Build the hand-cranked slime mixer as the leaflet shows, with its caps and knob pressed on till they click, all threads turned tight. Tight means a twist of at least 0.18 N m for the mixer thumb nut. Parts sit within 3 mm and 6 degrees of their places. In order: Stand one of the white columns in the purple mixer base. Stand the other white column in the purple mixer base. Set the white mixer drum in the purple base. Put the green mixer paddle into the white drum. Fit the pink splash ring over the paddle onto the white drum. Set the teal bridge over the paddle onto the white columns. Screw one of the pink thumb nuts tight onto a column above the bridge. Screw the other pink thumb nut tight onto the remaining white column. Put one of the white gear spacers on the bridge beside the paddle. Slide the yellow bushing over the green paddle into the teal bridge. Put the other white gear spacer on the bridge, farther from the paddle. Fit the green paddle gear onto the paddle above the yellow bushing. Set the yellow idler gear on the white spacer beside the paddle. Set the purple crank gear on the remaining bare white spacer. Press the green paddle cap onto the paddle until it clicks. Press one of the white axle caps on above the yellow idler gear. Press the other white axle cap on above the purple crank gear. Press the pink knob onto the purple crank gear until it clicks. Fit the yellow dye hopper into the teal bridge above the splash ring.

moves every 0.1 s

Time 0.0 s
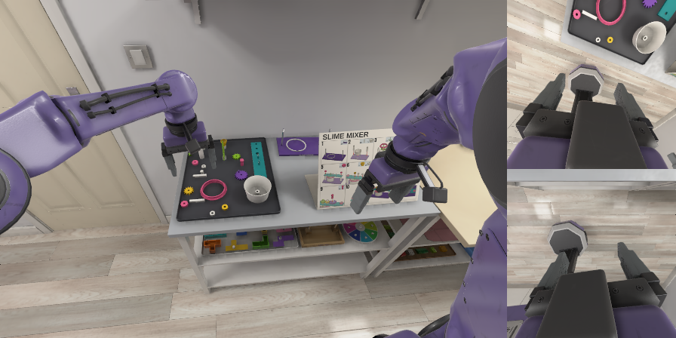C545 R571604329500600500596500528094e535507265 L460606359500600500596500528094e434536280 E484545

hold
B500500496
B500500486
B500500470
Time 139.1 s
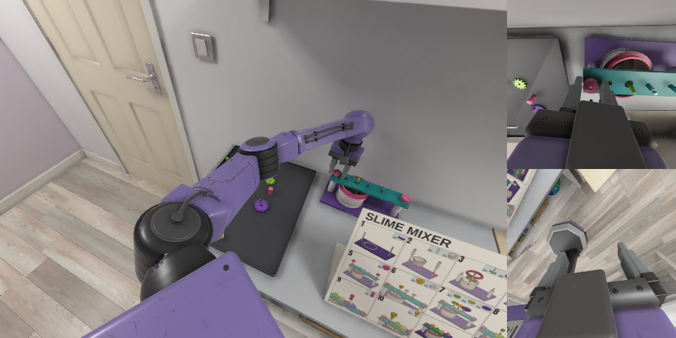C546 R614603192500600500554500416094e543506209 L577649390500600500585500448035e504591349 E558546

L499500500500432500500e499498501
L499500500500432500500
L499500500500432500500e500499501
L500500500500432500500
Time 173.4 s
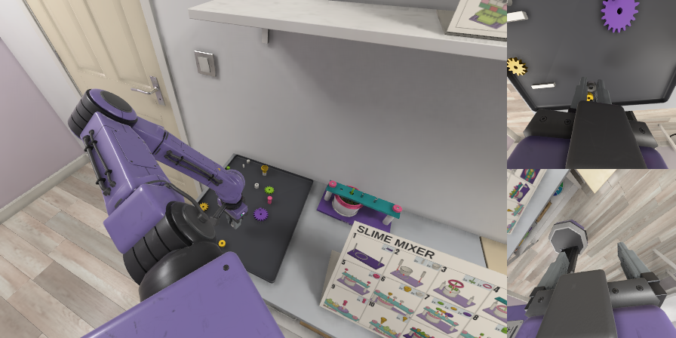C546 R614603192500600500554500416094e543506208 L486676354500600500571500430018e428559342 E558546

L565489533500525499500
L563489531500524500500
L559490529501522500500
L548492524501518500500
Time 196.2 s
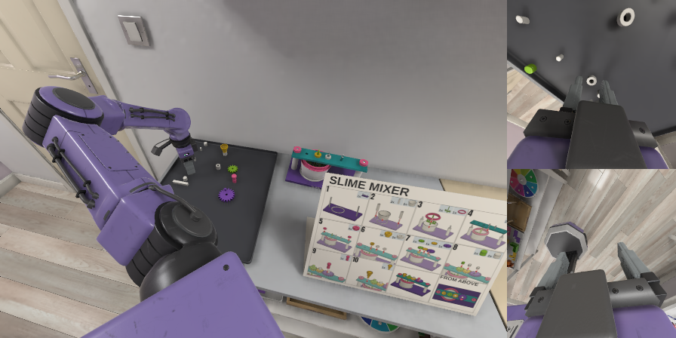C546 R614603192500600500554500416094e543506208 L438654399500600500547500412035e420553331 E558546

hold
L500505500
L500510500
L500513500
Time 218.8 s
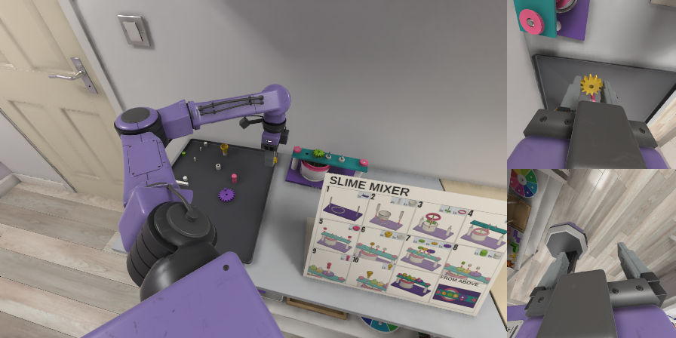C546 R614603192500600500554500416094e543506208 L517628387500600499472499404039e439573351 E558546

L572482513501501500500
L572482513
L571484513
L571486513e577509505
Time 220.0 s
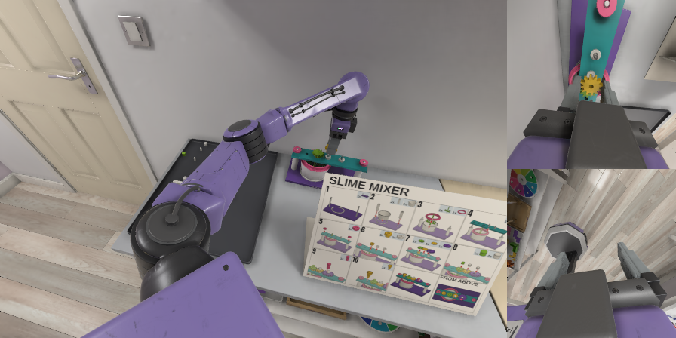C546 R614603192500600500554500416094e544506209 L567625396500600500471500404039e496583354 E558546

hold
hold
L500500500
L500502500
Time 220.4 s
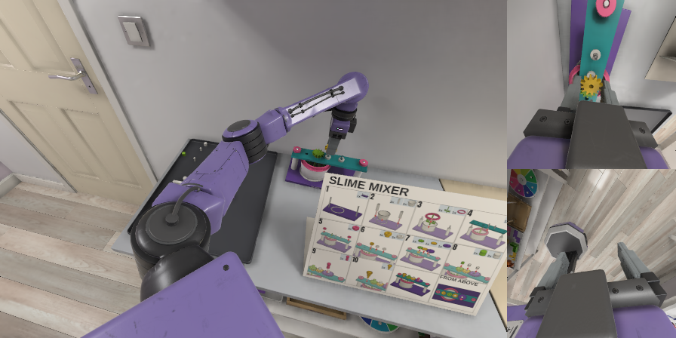C546 R614603192500600500554500416094e543506209 L567625396500600500470500405039e495583354 E558546

L499507500500499500500
L500511500
L500512500
L500511500
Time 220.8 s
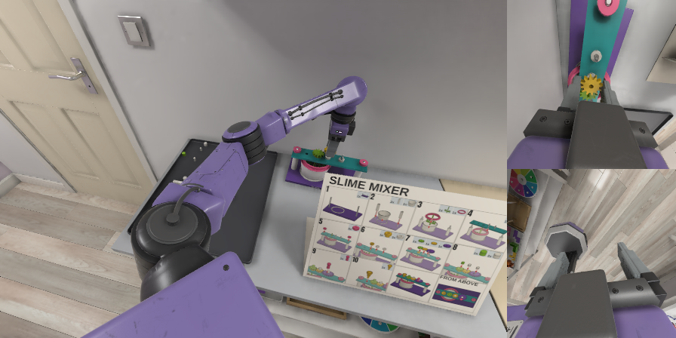C546 R614603192500600500554500416094e543506209 L567628396500600500471500404039e495584354 E558546

L500509500
L499507500
L500506500
L500507500
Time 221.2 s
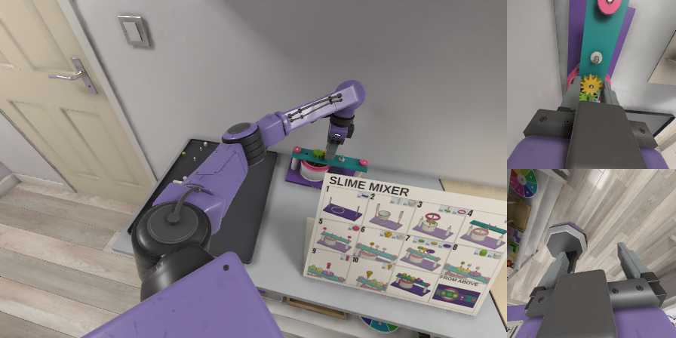C546 R614603192500600500554500416094e543506209 L567631396500600500471500404039e495585354 E558546

L500508500
L500508500
L500505500
hold
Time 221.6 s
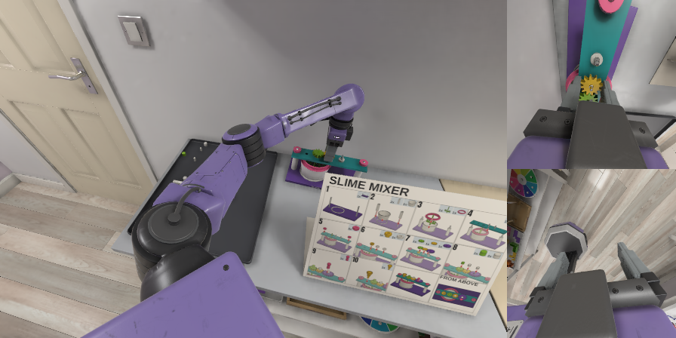C546 R614603192500600500554500416094e543506209 L567633396500600500471500404039e494586354 E558546

hold
hold
L500500500500500500513
hold
hold
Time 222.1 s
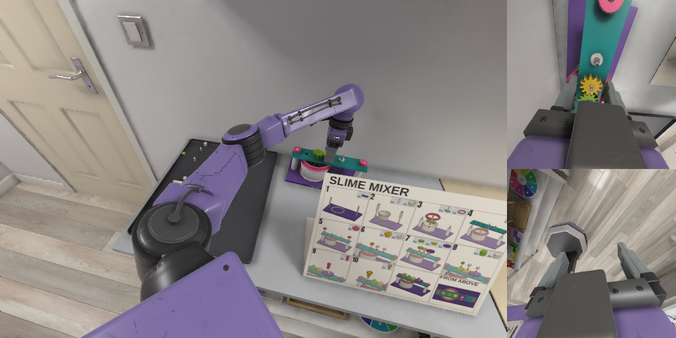C546 R614603192500600500554500416094e543506209 L567633396500600500471500404052e494586354 E558546

hold
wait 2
L500491500e501501499
L497482499500502500500
L486471496500510500500
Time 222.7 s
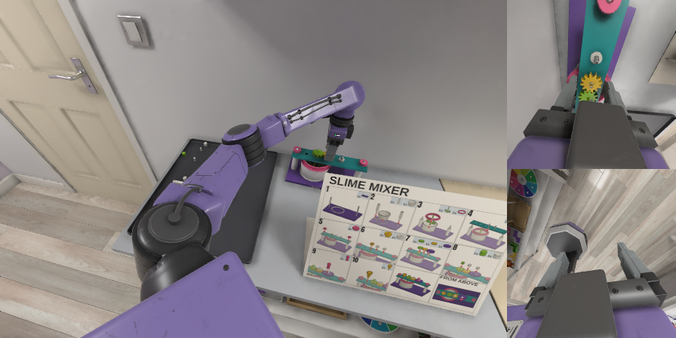C546 R614603192500600500554500416094e543506209 L566630396500600500470500405052e494586354 E558546

L472467492500519500500
L454473488500531500500
L441484484500539500523
L433497482500545501500
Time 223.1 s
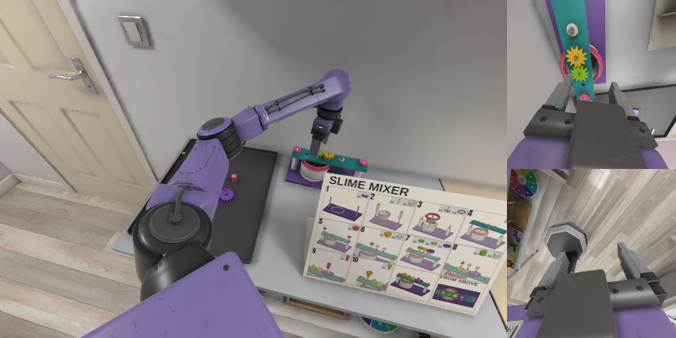C546 R614603192500600500554500416094e543506209 L552622392501600501440501420075e480584358 E558546

L432505481499547501500
L433512481499547501500
L433517481499546501500
L434521482499545501500
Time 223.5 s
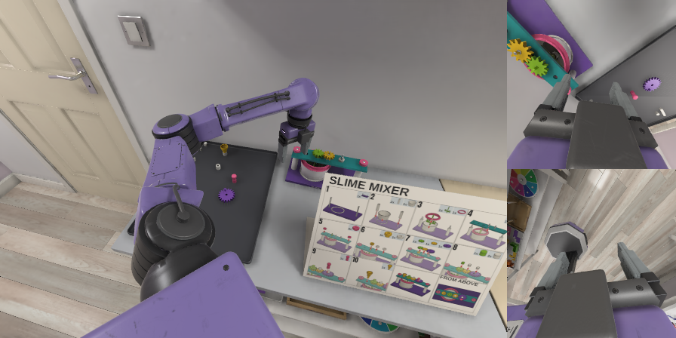C546 R614603192500600500554500416094e543506209 L530626386501600501408501462075e455581356 E558546

L434524482499545501500
L435525482499545501500
L435525482499545501500
L435525482499545501500
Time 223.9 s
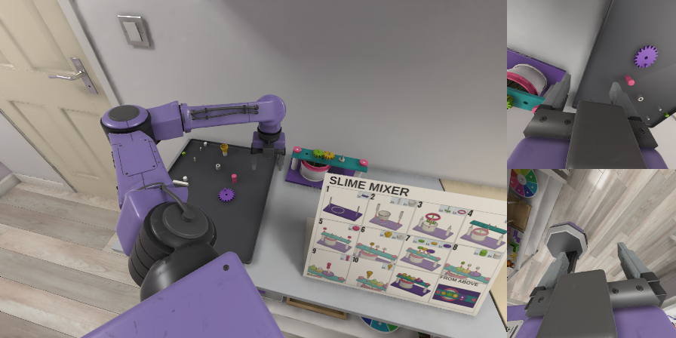C546 R614603192500600500554500416094e544506209 L509634380500600501401500512075e434570348 E558546

L435525482499544501500
L435525482499544500500
L436525482499543500500
L441527483499541500500
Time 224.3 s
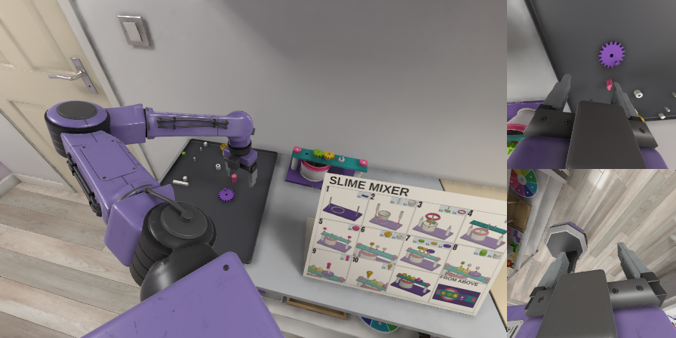C546 R614603192500600500554500416094e543506209 L487642374500600500419500558075e420561335 E558546

L449529485500536500500
L466529490500524500500
L481526495500513500500
L494517498
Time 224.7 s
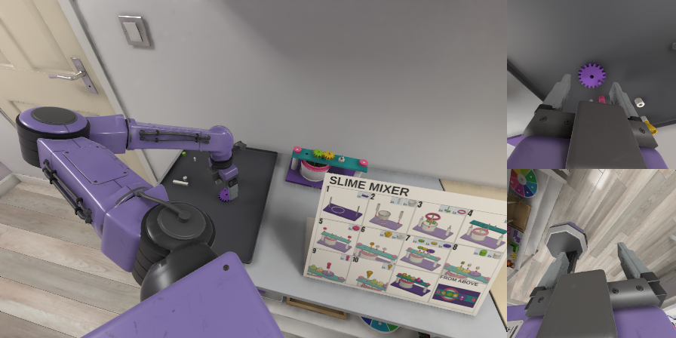C546 R614603192500600500554500416094e544506209 L477650371500600500437500578075e415559328 E558546

L499509500
hold
hold
hold
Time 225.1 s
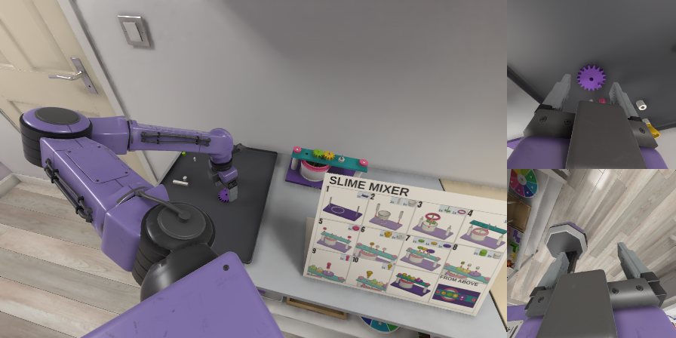C546 R614603192500600500554500416094e543506209 L476653371500600500438500578075e415560328 E558546

L500506499
L499513499
L499518499
L499517500
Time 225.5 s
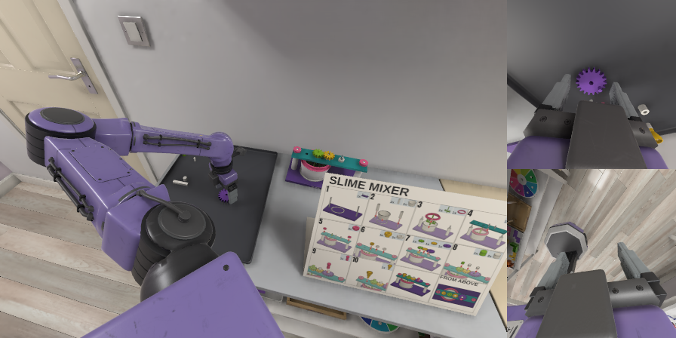C546 R614603192500600500554500416094e543506209 L476657371500600500438500578075e415560329 E558546

L500512500
L500506500
hold
L500500499500500500470
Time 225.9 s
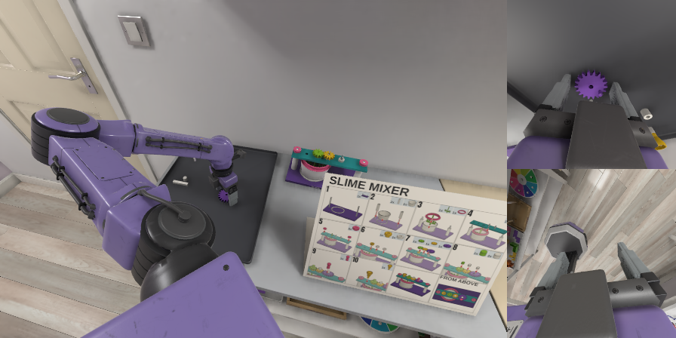C546 R614603192500600500554500416094e543506209 L476659371500600500438500578075e416561330 E558546

hold
L500500500
hold
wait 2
L501491500
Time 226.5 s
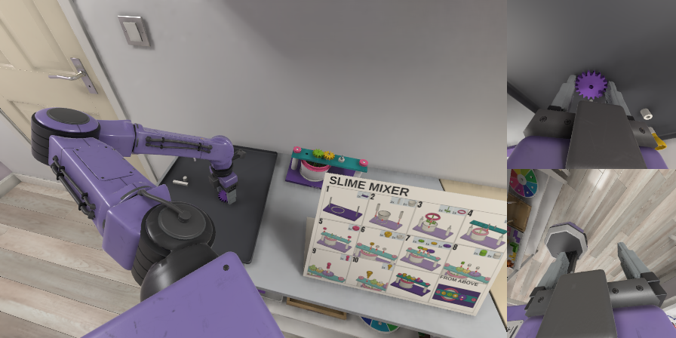C546 R614603192500600500554500416094e543506209 L476659371500600500438500578058e416561330 E558546

L503482501500498500500
L512471502500492500500
L520467504500485500500
L529467505500480500500
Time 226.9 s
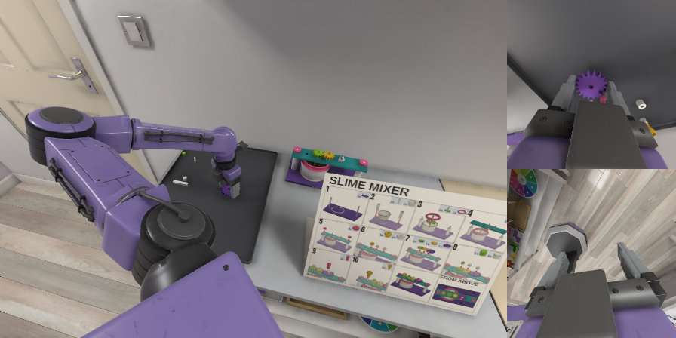C546 R614603192500600500554500416094e544506209 L480650372500600500430500571058e416560330 E558546

L533470507500477500500
L534476508500476500500
L535481508499476500500
L535485507500476500500
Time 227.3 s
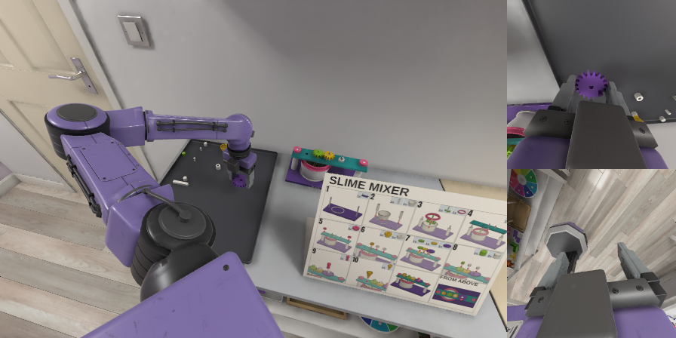C546 R614603192500600500554500416094e543506209 L491642374500600500413500550058e420562335 E558546

L535486507500476500500
L535487507500475500500
L535487507500475500500
L535488507500475500500
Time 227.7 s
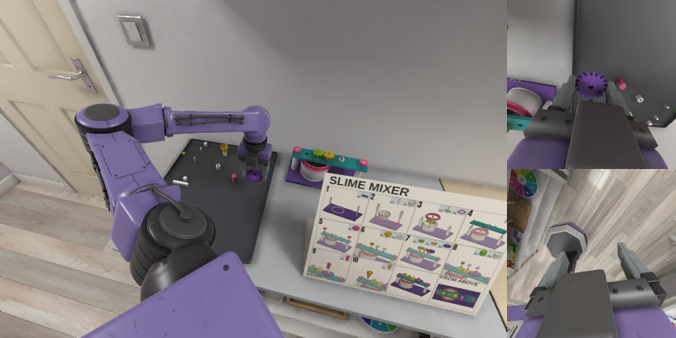C546 R614603192500600500554500416094e543506209 L503638377500600500403500524058e427566342 E558546

L534488507500475500500
L534488507500475500500
L534487507500476500500
L535487507501476500500
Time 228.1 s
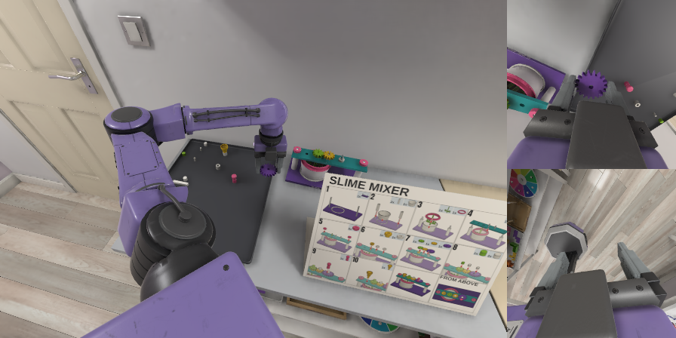C546 R614603192500600500554500416094e543506209 L514634379500600499400500495058e435571348 E558546

L535487507501476500500
L535488507501475500500
L535487507500475500500
L535487507500475500500
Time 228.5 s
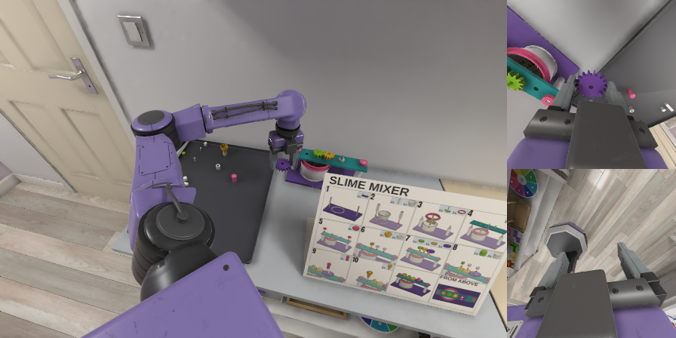C546 R614603192500600500554500416094e543506209 L525629382500600500405499467058e445577353 E558546

L534487507500476500500e534514510
L534488507501476500500
L534488507501476500500
L535488506501475499500
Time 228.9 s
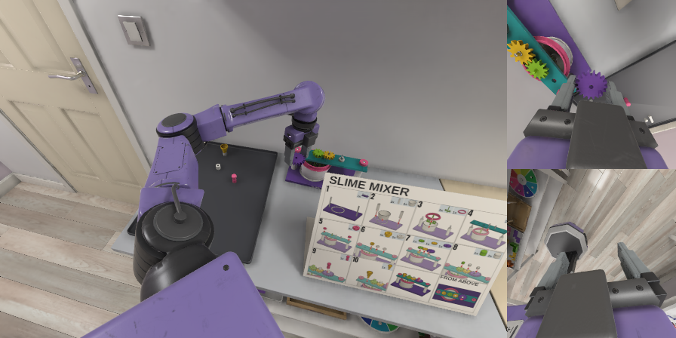C546 R614603192500600500554500416094e543506209 L537625384499600500418499443058e457581357 E558546

L535487506500475499500
L535489507500475500500
L535490507500476500500
L535493507501476500500e537501500
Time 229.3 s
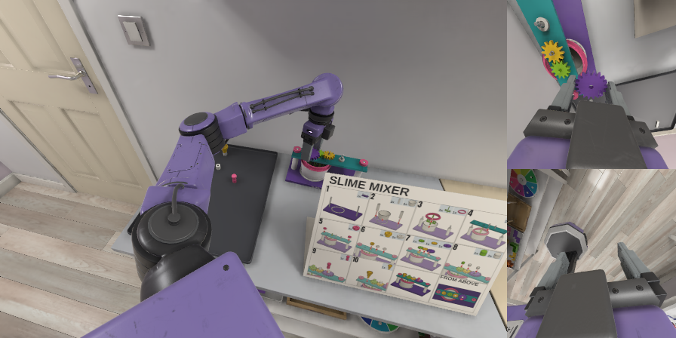C546 R614603192500600500554500416094e543506209 L548622387500600499438499422058e469581358 E558546

L534494507501476500500e538500499
L534496507501476499500e536501497
L534497507501475500500
L534497507501475500500
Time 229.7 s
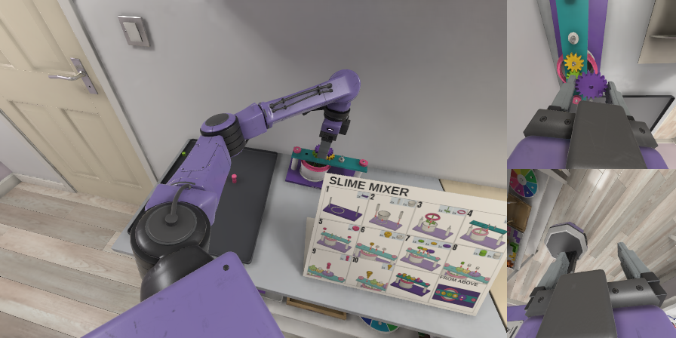C546 R614603192500600500554500416094e543506209 L558621389500600500458500409058e482581358 E558546

L535497507500475500500
L535496507501476499500
L534497507501476499500
L532500507501477499500
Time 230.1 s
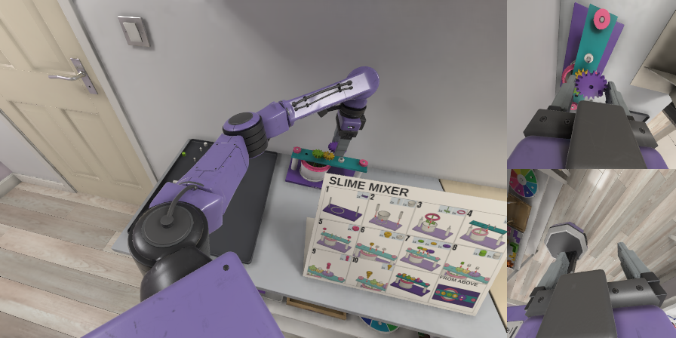C546 R614604192500600500554500416094e543506209 L571620391500600500489500401058e496578355 E558546

L529505506501479499500
L521513505500486500500
L512518503501492500500e516506492
L504516502e505508497
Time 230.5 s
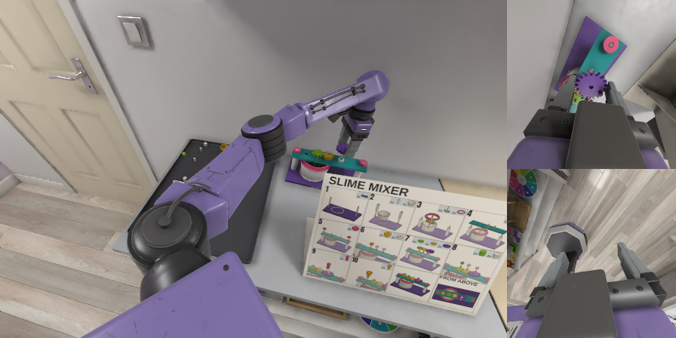C546 R614604192500600500554500416094e543506209 L578624393499600500505500400058e506577350 E558546

Le499507500
hold
hold
L500500499
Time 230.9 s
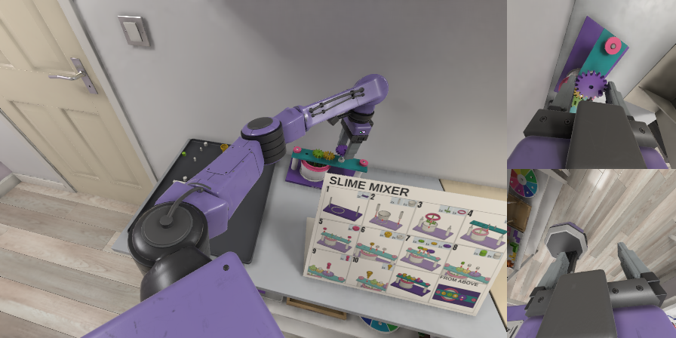C546 R614603192500600500554500416094e543506209 L578625393500600500506500400058e506579350 E558546

hold
L500503499
L499507499
L500511499500501500500
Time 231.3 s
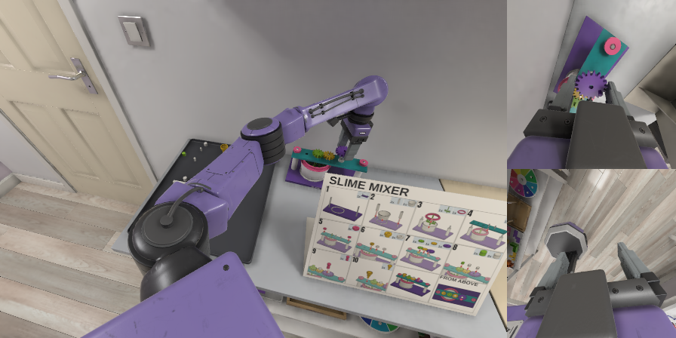C546 R614603192500600500554500416094e543506209 L578626393500600500506500400058e506579350 E558546

L500512500
L500511500
L500508500
L500507500
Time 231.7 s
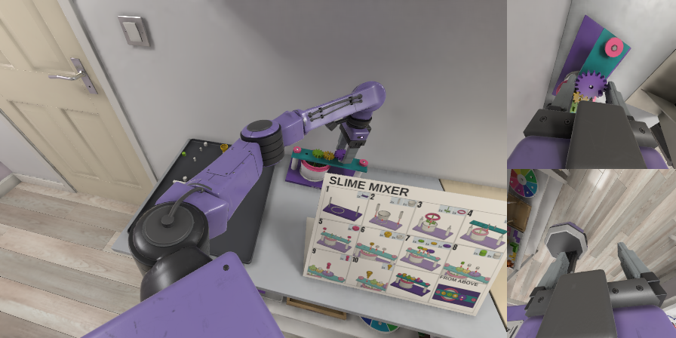C546 R614603192500600500554500416094e543506209 L578629393500600500505500400058e506580350 E558546

L500506500
L500507500
L500508500
L500508500
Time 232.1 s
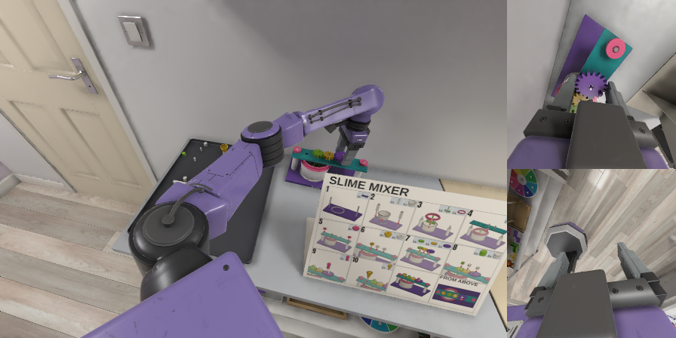C546 R614603192500600500554500416094e543506209 L578632393500600500505500400058e506581350 E558546

hold
hold
hold
hold
L500500500500500500512
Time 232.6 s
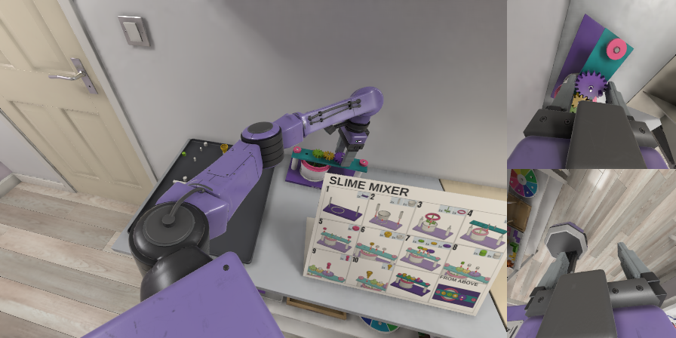C546 R614603192500600500554500416094e543506209 L578633393500600500505500400058e506582350 E558546

hold
hold
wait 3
L500491500
L497482500
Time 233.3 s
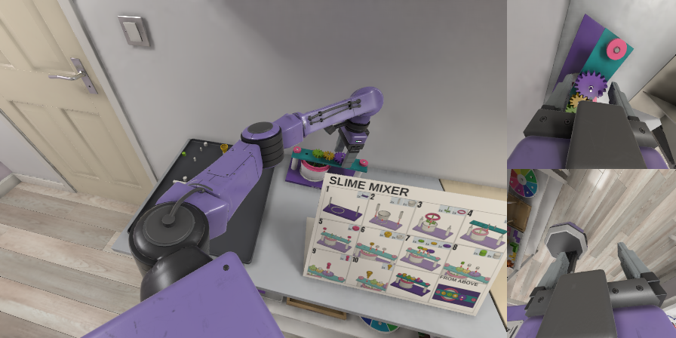C546 R614603192500600500554500416094e543506209 L578633393500600500505500400070e506582350 E558546

L486472503e484493508
L471469506500501500500e469495514
L454474510500502500500
L441483513500503500461
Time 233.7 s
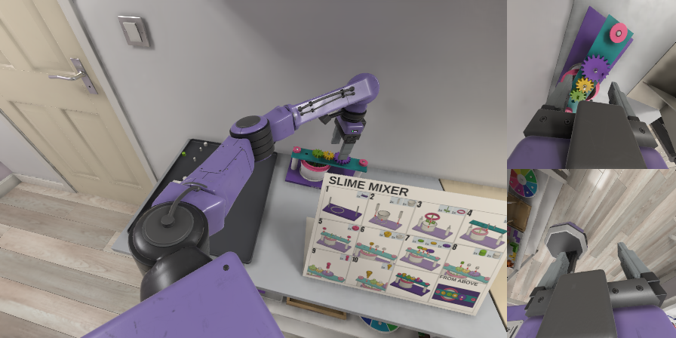C546 R614603192500600500554500416094e543506209 L571623394500600501504501400070e497579354 E558546

L433494515499504500500
L431501515499504500500
L430506514499504501500e437502506
L431508514499503501500e439501501
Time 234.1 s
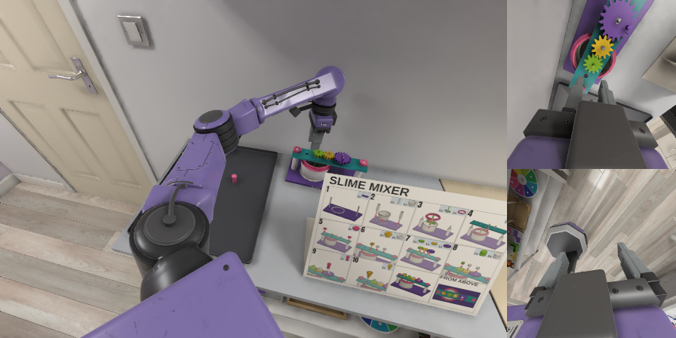C546 R614603192500600500554500416094e544506209 L549622399501600501500501400031e476579358 E558546

L431510514499503501500e442501497
L431510515499503501500
L431512515499504501500
L432513515500504500500
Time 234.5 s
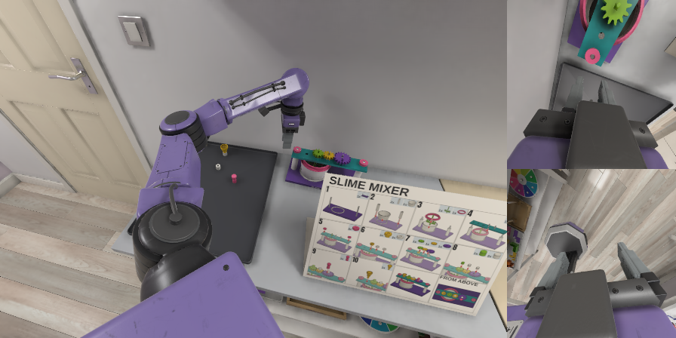C546 R614603192500600500554500416094e544506209 L526626404500600500496500400031e457579357 E558546

L432514514500504500500
L433514514500503500500
L433514515499503500500
L433515515499503501500
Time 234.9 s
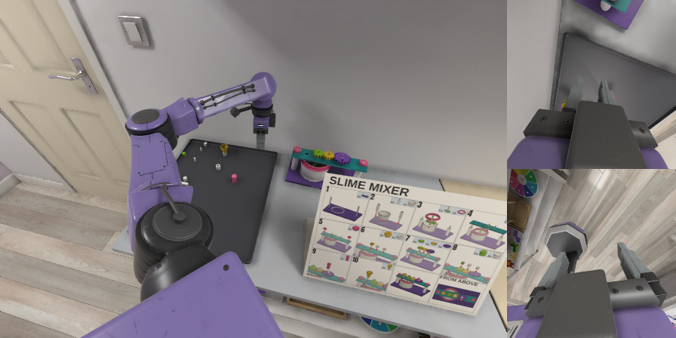C546 R614603192500600500554500416094e544506209 L504631408500600500492500400031e442575352 E558546

L432514515500503500500
L433514514500503500500
L432514514500503500500
L433514514500504500500
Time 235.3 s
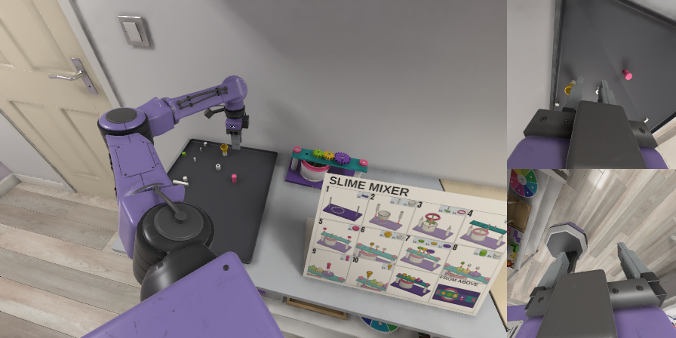C546 R614603192500600500554500416094e544506209 L484635413500600500489500401031e432571346 E558546

L433514515500504501500
L433514515
L433514515500503500500
L433514515501503500500e493495494
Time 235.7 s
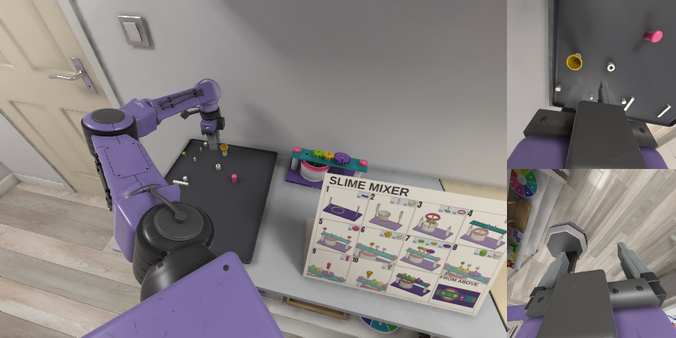C546 R614603192500600500554500416094e544506209 L462640417500600500485500401031e427569342 E558546

L433514514501504500500
L434515514
L438517513500503500500
L446520512500503501500
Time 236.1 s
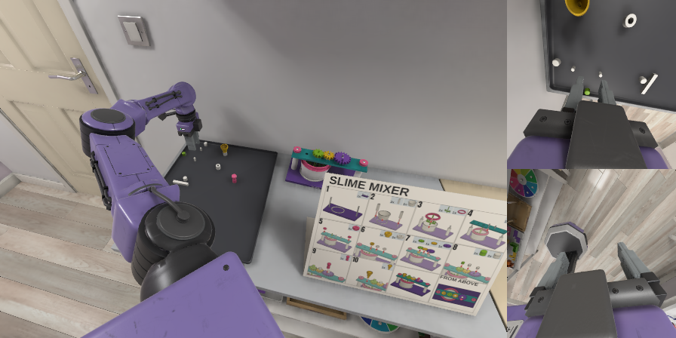C546 R614603192500600500554500416094e543506209 L440645422500600500481500402031e426569342 E558546

L463522508
L481522504
L494516501
hold
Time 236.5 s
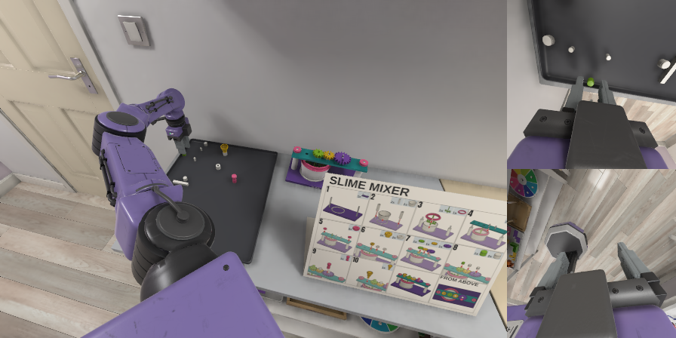C546 R614603192500600500554500416094e543506208 L428652424500600500479500402031e429572344 E558546

hold
hold
L500506500
L501512500
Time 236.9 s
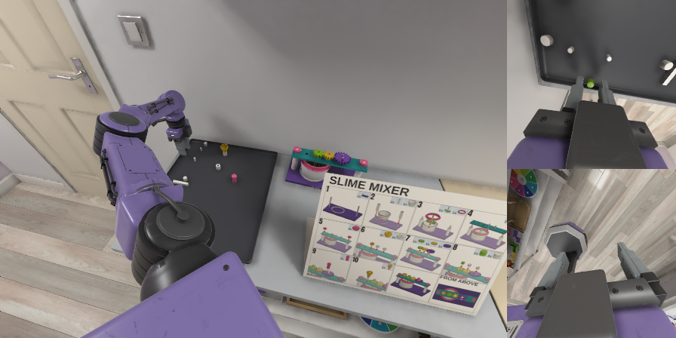C546 R614603192500600500554500416094e543506209 L428654425500600500479500402031e429572345 E558546

L501517500
L501517500
L500512500
hold
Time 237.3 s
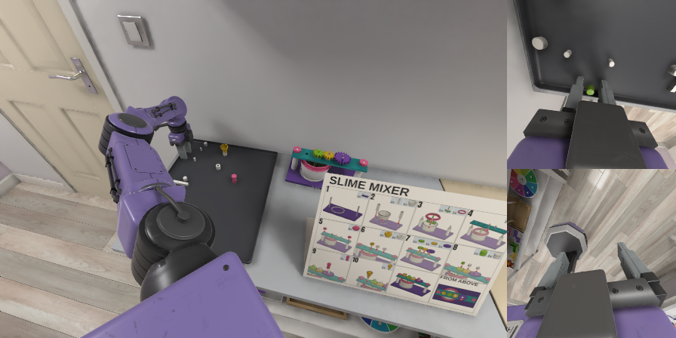C546 R614603192500600500554500416094e543506209 L428659424500600500479500402031e431574346 E558546

hold
L500500500501500500469
hold
hold
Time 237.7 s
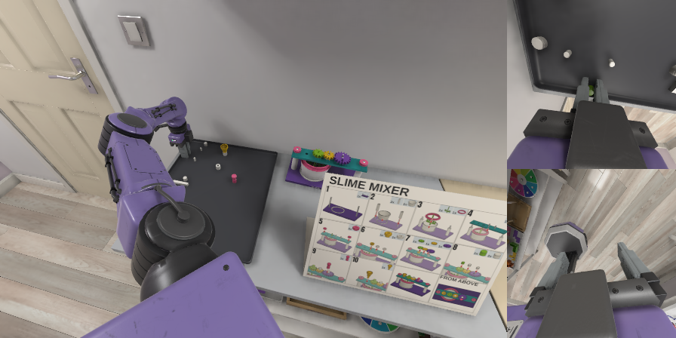C546 R614603192500600500554500416094e543506209 L428659425500600500479500402014e431574346 E558546

hold
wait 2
L502491500
L506481499
L519471496
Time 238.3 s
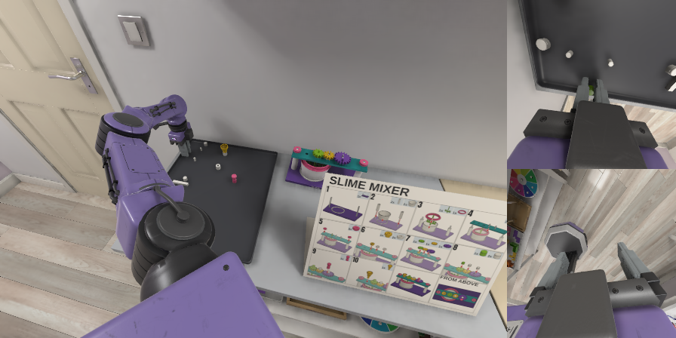C546 R614603192500600500554500416094e543506208 L429656424499600501479501402014e430573345 E558546

L534467492499500499500
L551467489499501499500
L560469487
L565473487500502500500
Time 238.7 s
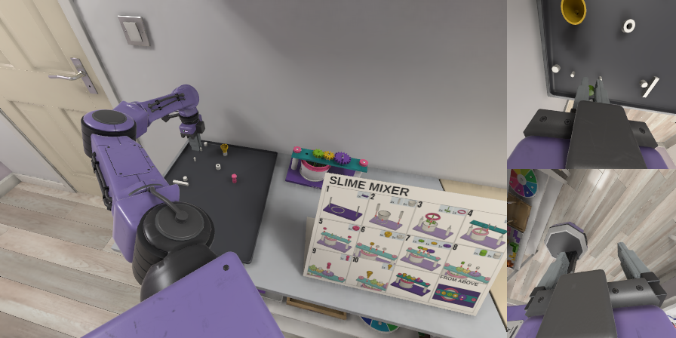C546 R614603192500600500554500416094e543506209 L445645421500600500478500402014e426570342 E558546

L566476486
L568479486
L569481485499501500500
L569483486
